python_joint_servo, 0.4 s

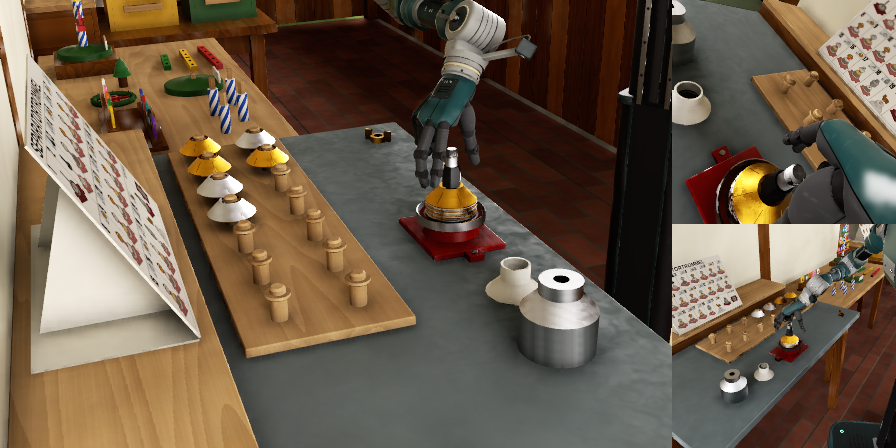R joints 23 49 -58 124 12 -69 69, 430 -98 114, 2 11 -99, 100 2 2, 96, tips 15 -13 123, 24 106 124, 6 106 125, -10 41 66, -21 39 60. Torso joints 825. Base. Camera 1467 656 615, -65 -63 -42, -68 73 -4
arm.servo_j([0.400, 0.860, -1.018, 2.173, 0.208, -1.207, 1.208])
arm.gripper.move(0.096)
arm.move_thumb(0.015, -0.013, 0.123)
arm.move_index(0.024, 0.106, 0.124)
arm.move_middle(0.006, 0.106, 0.125)
arm.move_ring(-0.010, 0.041, 0.066)
arm.move_little(-0.021, 0.039, 0.060)
torso.move(0.825)
base.move(0.000, 0.000, 0.000)

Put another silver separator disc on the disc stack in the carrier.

arm.servo_j([0.543, 0.994, -0.946, 2.212, 0.477, -1.191, 1.062])
torso.move(0.824)
